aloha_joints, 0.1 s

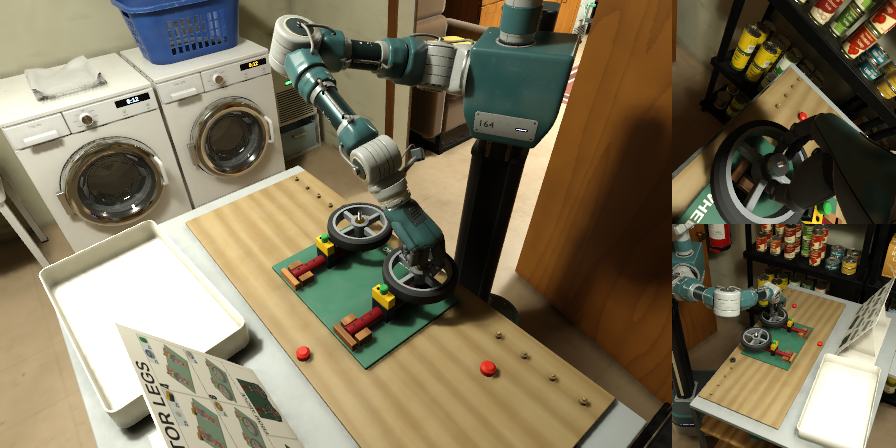R joints 114 46 -126 115 110 -32 -18, 467 -45 103, 0 -1 -100, 30 95 -1, 32, tips 15 23 124, 24 71 126, 6 70 125, -10 40 66, -21 39 60. Torso joints 681. Base. Camera 1060 118 703, -67 -39 -64, -47 88 -5
[1.991, 0.795, -2.195, 2.003, 1.915, -0.554, -0.315, 0.34, 0.015, 0.023, 0.124, 0.024, 0.071, 0.126, 0.006, 0.070, 0.125, -0.010, 0.040, 0.066, -0.021, 0.039, 0.060, 0.681, 0.000, 0.000, 0.000]

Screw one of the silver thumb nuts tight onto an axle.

[1.847, 0.800, -2.018, 1.886, 2.135, -0.767, -0.782, 0.34, 0.015, 0.023, 0.124, 0.024, 0.071, 0.125, 0.006, 0.071, 0.125, -0.010, 0.040, 0.066, -0.021, 0.039, 0.060, 0.680, 0.000, 0.000, 0.000]
